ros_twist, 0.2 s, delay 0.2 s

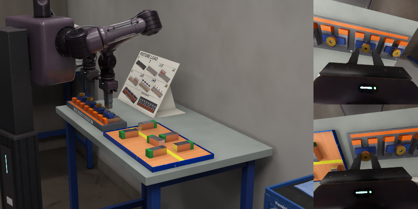R 327 -90 88, 0 0 -100, 30 95 0, 29. L 396 131 96, 0 0 -100, 19 98 0, 39. Base. Camera -1132 -1803 744, 69 66 -28, 69 -72 0

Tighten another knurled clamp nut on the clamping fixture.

right_twist: {linear: {x: 0.006, y: 0.001, z: -0.029}, angular: {x: 0.03, y: -0.03, z: 0.09}}
right_gripper: {position: 0.019}
left_twist: {linear: {x: 0.000, y: 0.000, z: -0.055}, angular: {x: 0.00, y: 0.00, z: 0.00}}
left_gripper: {position: 0.039}
cmd_vel: {linear: {x: 0.000, y: 0.000}, angular: {z: 0.00}}
